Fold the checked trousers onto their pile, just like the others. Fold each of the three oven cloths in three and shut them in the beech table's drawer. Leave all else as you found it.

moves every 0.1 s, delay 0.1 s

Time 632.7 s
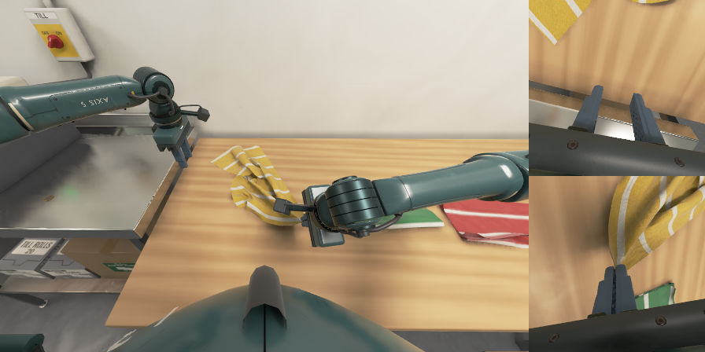C543 R527600313491590544487456589002e606542296 L442586359500599510499510401035e396529295 E500543

hold
L507504495499496499500
L514509490498492499500
L522514486497488499500
L528517483497485499500
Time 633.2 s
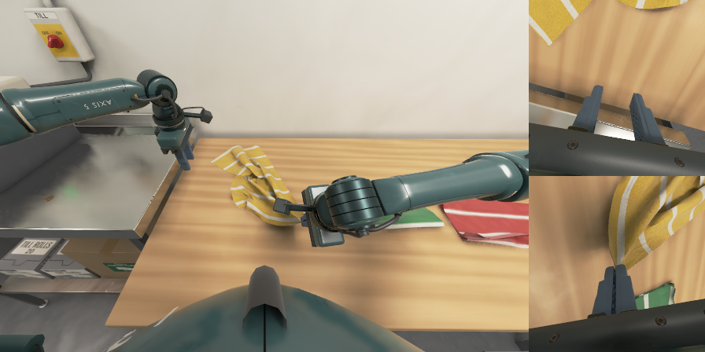C543 R527600313492590544487456589002e605542296 L445588357500600509505509400035e396530295 E500543

L533518482497485499500
L536518482498486500500
L537517484498488500500
L538517485499489500500
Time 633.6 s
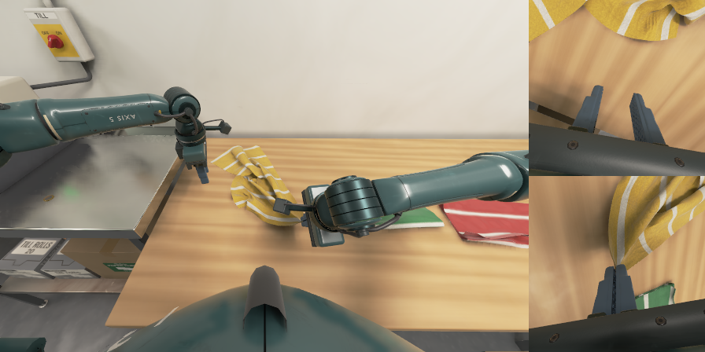C543 R527600313492590544487456589002e605542296 L458595350500600505526504404035e401532299 E500543

L540516486499490499500
L541515487499490499500
L534512490499492500500e524502511
L524508493499495500500
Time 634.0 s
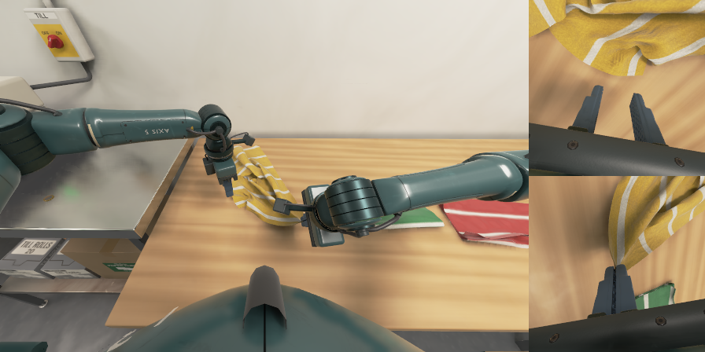C543 R527600313492590544487456589002e605542296 L476602344500600503541502409035e412535305 E500543

L512504497
L504502499500499499500
L500500500
L500499500500500500500
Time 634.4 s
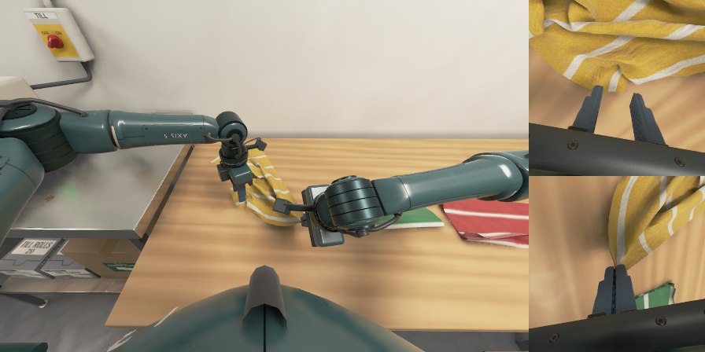C543 R527600313491590544487456589002e605542296 L482605342500600502545501411035e417536307 E500543

hold
L500502500
L499510500
L498518499501500500500
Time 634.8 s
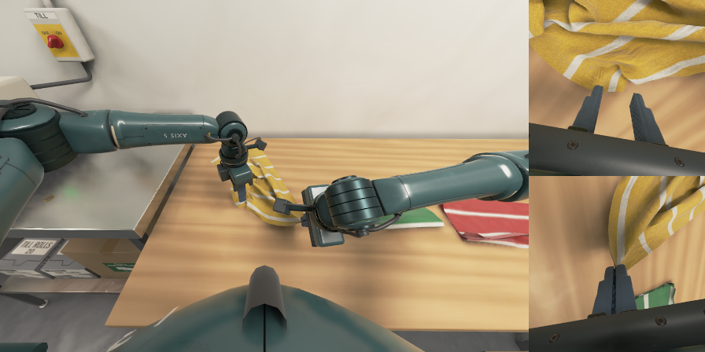C543 R527600313491590544487456589002e605542296 L482605342500600502545501411035e417536307 E500543

L498521499
L498520498501500501500
L499513499
L500505499
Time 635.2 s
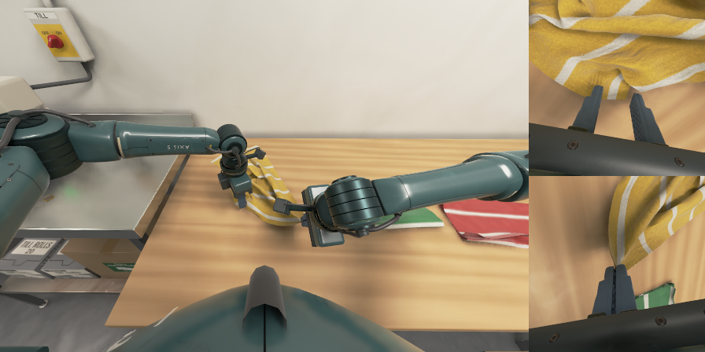C543 R527600313491590544487456589002e605542296 L481613341500600503545503411035e417540307 E500543

hold
hold
L500501500
L500502500
L500503500
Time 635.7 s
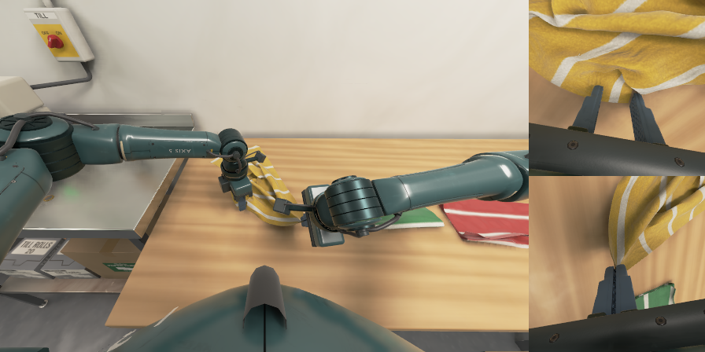C543 R527600313491590544487456589002e605542296 L481614341500600503545503411035e417540307 E500543

L500503500
L500503500
L500503500
R500500500 L500504500
hold
L500503500500500500497
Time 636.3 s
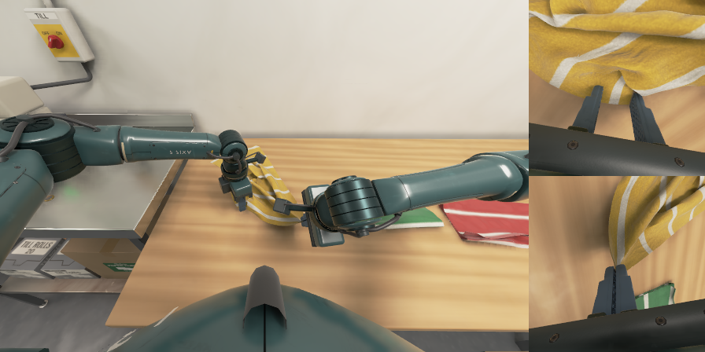C543 R527600313491590544487456589002e605542296 L481615341500600503545503411035e417541308 E500543

L500503501
L499503502500500500497
hold
L499503502500500500497
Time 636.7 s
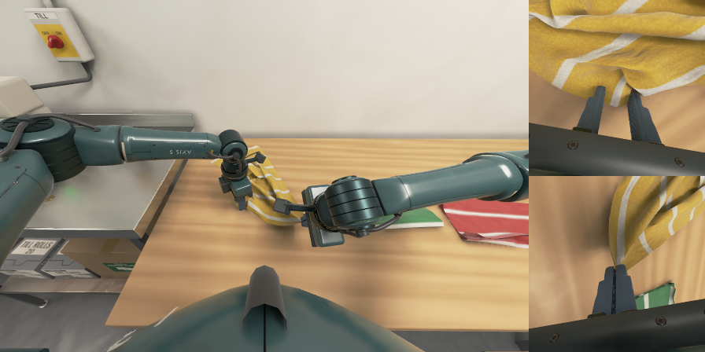C543 R527600313491590544487456589002e605542296 L481615342500600503545503411030e417541308 E500543

L498503502
L498503502500500500497
L498503502
L499503502500500500497
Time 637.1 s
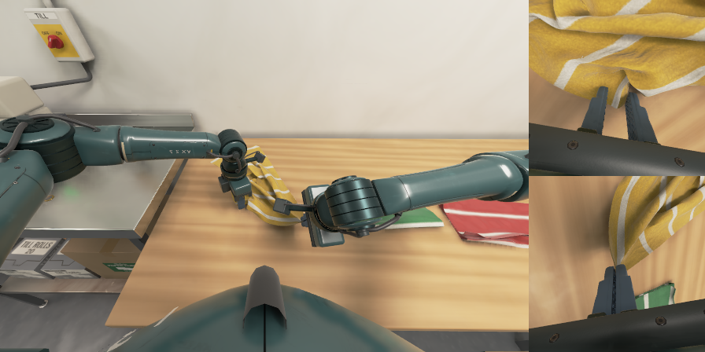C543 R527600313491590544487456589002e605542296 L481615342500600503545503411024e417541308 E500543

L498503502
L498503502500500501497
hold
L499503501500500500497
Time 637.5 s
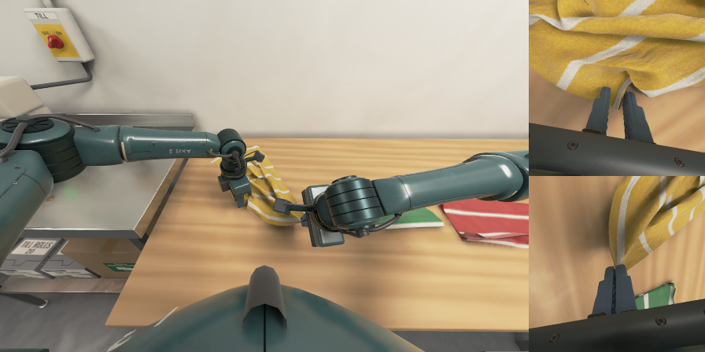C543 R527600313491590544487456589002e605542296 L481615343500600503545503411018e417541308 E500543

L499503502
L498503502500500500493
L498503503500500500493
R500500500 L498503503
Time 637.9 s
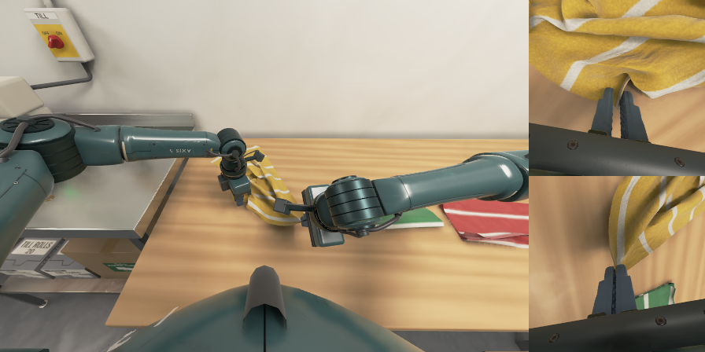C543 R527600313491590544487456589002e605542296 L480615344500600503545503411007e417541307 E500543

hold
L499503501500499500495
hold
hold
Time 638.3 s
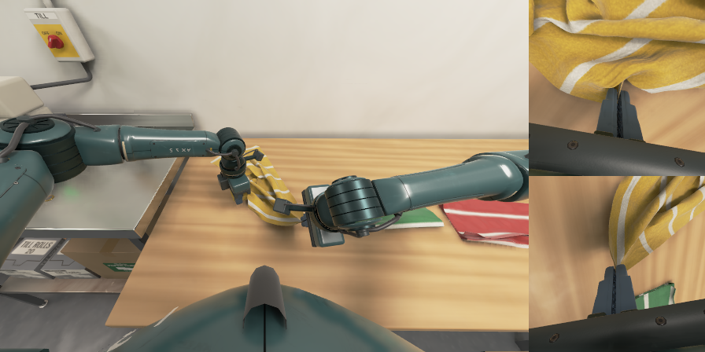C543 R527600313491590544487456589002e605542296 L480615344500600503545503411003e417541308 E500543

hold
R500494506501500501500 L496494500501502500500
R500487512502500501500 L493484499504503501500
R500479518503501501500 L492472499506504501500
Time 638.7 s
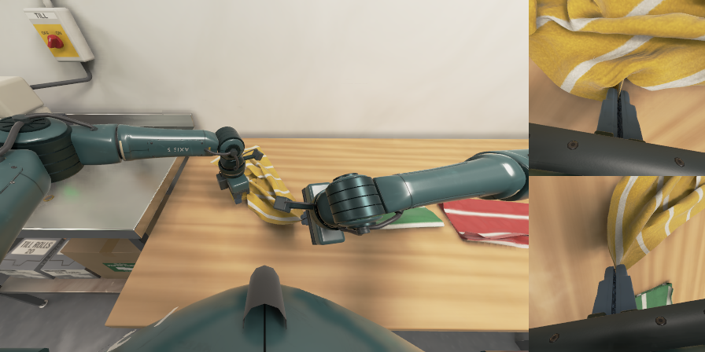C543 R527599315491589544487455588002e606542296 L479613344500600505544504410003e416541307 E500543

R500474521503501501500 L491464499507504501500
R501472523503501502500 L490461501508505500500
R501472522504501502500 L491461502508505500500
R500471521504501501500e502484498 L492461503507505501500
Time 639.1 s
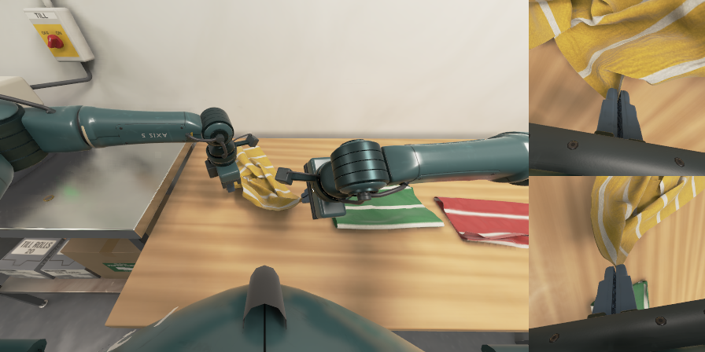C543 R527588324489587549489450586002e607537295 L475598344500599516538515409003e410533304 E500543

R500470520504501501500 L492460504507505501500
R500470519504500501500 L492460506508504501500
R500470518503500501500 L493461508507504501500
R500469519503501501500 L493460510507505501500e494481491
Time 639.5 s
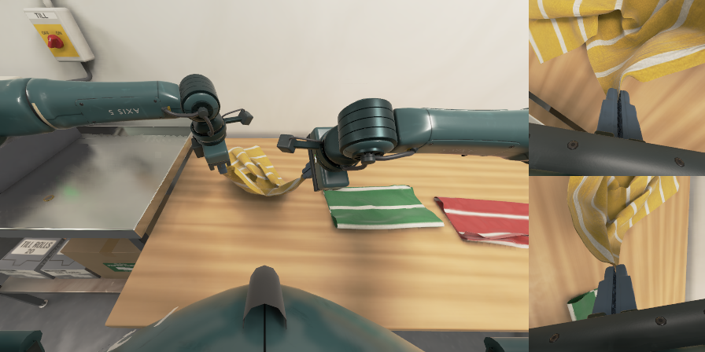C543 R527575333489584554491445583002e607531294 L472581346500596527532526409003e405525300 E500543

R500469518504501501500 L493461510507505500500e493482490
R501469517504501501500 L494461510508505500500
R501467518504501501500 L495460511508505501500
R500467518504501501500 L496461512508504501500
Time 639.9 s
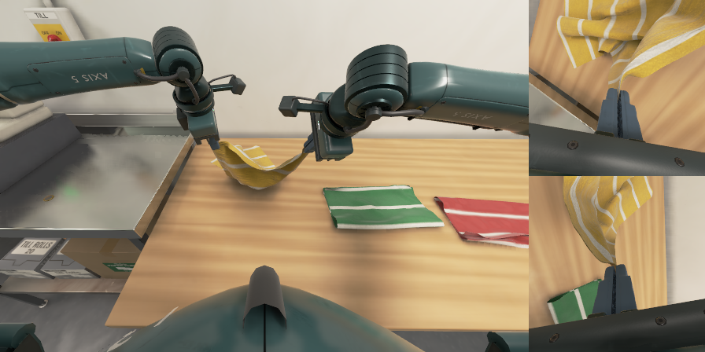C543 R527562340488581558493441581002e607526294 L469564350502593537525536410002e402518296 E500543

R500466518503501502500 L497461512507504500500
R500465518503500502500 L497461511507505500500
R501465518504500501500e495485499 L497462512508505501500
R501464518504501501500 L497462513508504501500
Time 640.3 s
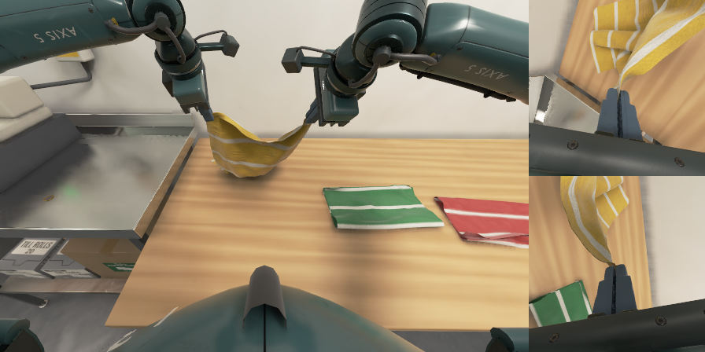C543 R527547348487578561494437578002e605521294 L468547355504588547518545413002e401512293 E500543

R501463518504501501500 L498461513508504501500
R501462518504501501500 L498462514508505500500
R501462517503501501500 L499463514508505500500
R500462517503501502500 L498462514507505501500e505487496
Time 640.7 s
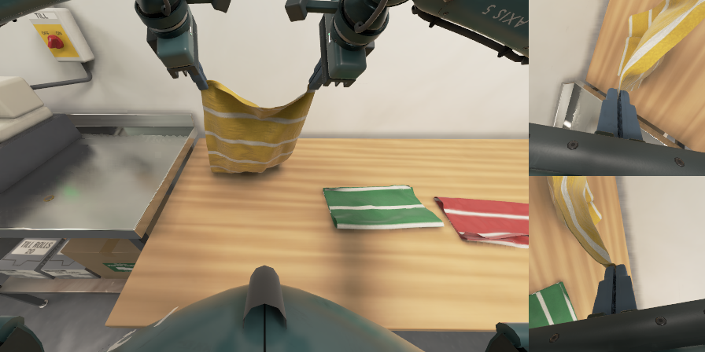C543 R528531356487574566496433574002e601515294 L467531361507582556512555418002e402508292 E500543

R501463517504501502500 L498463514507504501500e506487496
R501463516504500501500 L499463515508504500500
R500462517504500501500 L499462515508504500500
R500463516504501501500 L499462515507504500500
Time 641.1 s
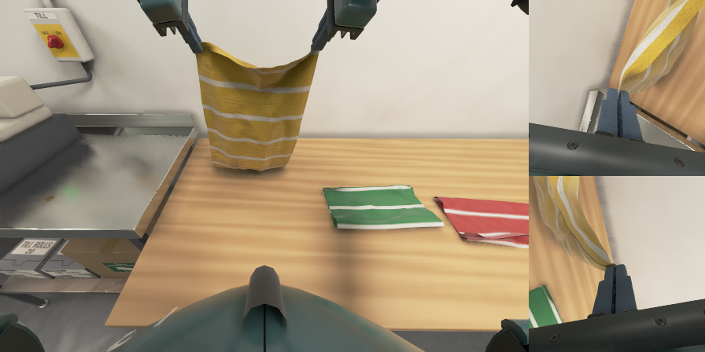C543 R528515363486571569498430571002e596509295 L466514367510576564507564423002e405503291 E500543

R501463516504501501500 L500462516507505501500
R501462516504501501500 L502462516508505501500
R500465515503501501500 L502465515507504500500
R500471512503501501500 L501471513506503500500
